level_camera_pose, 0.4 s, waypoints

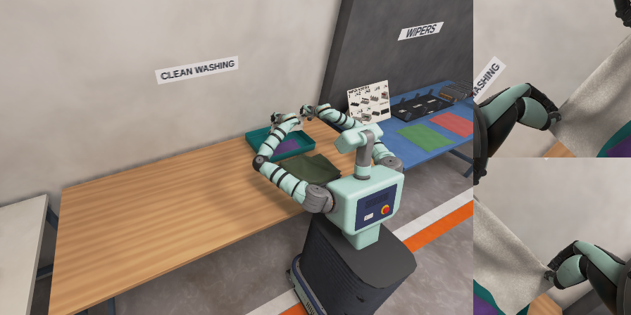R 406 798 1332, -19 89 42, -35 -46 82, 2, tips 11 37 102, 14 51 105, 3 51 105. L 220 799 1251, -18 89 42, 35 46 -82, 2, tips 13 -36 103, 14 -51 105, 4 -50 106. Base. Camera 1064, -1 65 76, 100 2 0
R601699583481589542465454582002t500500500i500500500m500500500 L555700563482589542535546418002t500500500i500500500m500500500 B500500500

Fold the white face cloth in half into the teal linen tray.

R601700584482589542465455582000t505521489i503481492m501492496 L555701564482589542535546418000t503477488i502520491m500510495
